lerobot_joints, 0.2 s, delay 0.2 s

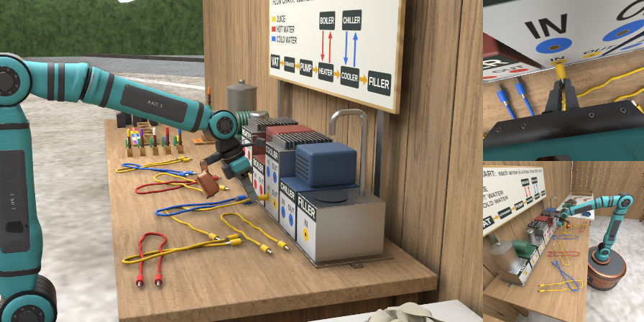R joints -1 -4 114 -10 47 -170, 681 -21 60, 38 -13 -92, -8 -99 10, 8. Base. Camera 174 -1426 536, 31 92 -24, 95 -32 -1
{"j1.pos": -0.7, "j2.pos": -3.7, "j3.pos": 114.4, "j4.pos": -10.3, "j5.pos": 47.2, "j6.pos": -170.3, "grip.pos": 7, "forward.pos": 0.0, "left.pos": 0.0, "turn_left.pos": 0.0}

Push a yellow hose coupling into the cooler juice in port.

{"j1.pos": -0.6, "j2.pos": -3.0, "j3.pos": 114.0, "j4.pos": -10.7, "j5.pos": 45.0, "j6.pos": -169.9, "grip.pos": 0, "forward.pos": 0.0, "left.pos": 0.0, "turn_left.pos": 0.0}
